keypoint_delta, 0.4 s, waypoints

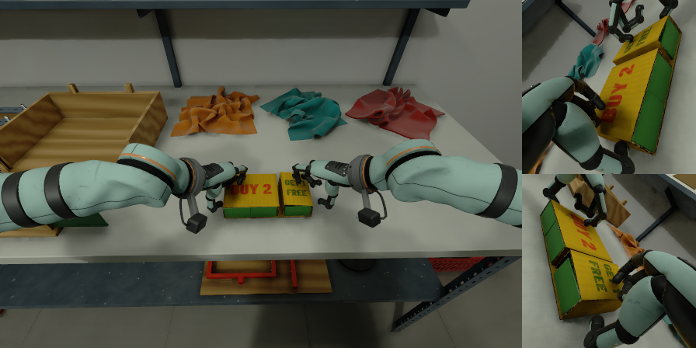R 97 375 324, -25 96 15, -69 -28 66, 31, tips 13 9 91, 13 69 91, 5 36 63. L -61 375 319, 12 98 18, -62 22 -76, 31, tips 13 -9 91, 13 -69 91, 5 -37 63. Base. Head 0 26. Camera 405, 0 70 71, 100 0 0

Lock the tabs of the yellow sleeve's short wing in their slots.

R502502500483496502493496498t500500500i500500499m500500500 L500502501503500502497502495t499499499i499499501m500500500 B500500500
